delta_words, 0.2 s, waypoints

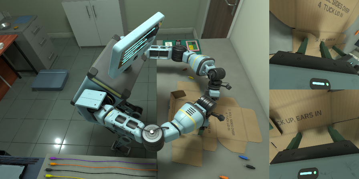R 291 912 475, 4 100 -1, -21 0 -98, 90. L 374 894 582, -9 87 -48, -18 -49 -85, 41. Base. Camera 927, -7 76 65, 100 9 0

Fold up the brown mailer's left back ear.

R up 4 near 1 tipaway 0 open 1 L right 1 down 11 near 3 tipaway 0 open 1 B500500500
